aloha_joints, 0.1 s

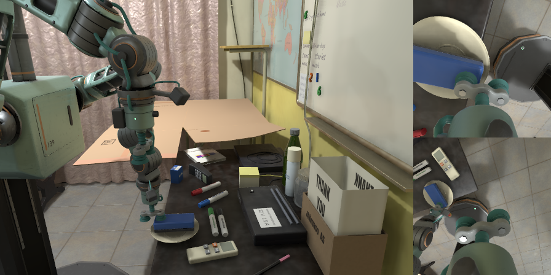R joints 160 -2 -16 106 -12 -54 -4, 500 -318 339, 0 0 -100, 0 -100 0, 40. L joints 113 -18 51 92 43 -19 -63, 434 -97 52, 2 0 -100, -99 -10 -2, 0. Torso joints 572. Camera 672 -828 541, -9 95 -30, 100 8 -3
[1.964, -0.322, 0.894, 1.605, 0.758, -0.330, -1.097, 0.00, 2.792, -0.034, -0.274, 1.856, -0.211, -0.945, -0.076, 1.00, 0.572]

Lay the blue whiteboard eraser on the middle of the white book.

[2.006, -0.290, 0.947, 1.614, 0.792, -0.394, -1.112, 0.00, 2.794, -0.034, -0.275, 1.859, -0.211, -0.943, -0.076, 1.00, 0.572]
